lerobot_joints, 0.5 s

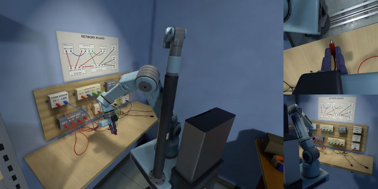R joints -104 30 -65 120 10 91 153, 215 307 1007, -41 -11 -91, -29 96 2, 11. Torso joints 505. Base. Camera -395 556 1496, 76 -54 -36, -56 -83 6
{"j1.pos": -103.6, "j2.pos": 30.3, "j3.pos": -64.6, "j4.pos": 120.3, "j5.pos": 9.9, "j6.pos": 91.4, "j7.pos": 153.3, "grip.pos": 15, "t1.pos": 504.8, "forward.pos": 0.0, "left.pos": 0.0, "turn_left.pos": 0.0}

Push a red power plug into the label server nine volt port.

{"j1.pos": -99.4, "j2.pos": 19.3, "j3.pos": -57.1, "j4.pos": 112.1, "j5.pos": -20.9, "j6.pos": 98.8, "j7.pos": 128.6, "grip.pos": 0, "t1.pos": 504.8, "forward.pos": -0.1, "left.pos": 0.0, "turn_left.pos": 0.0}
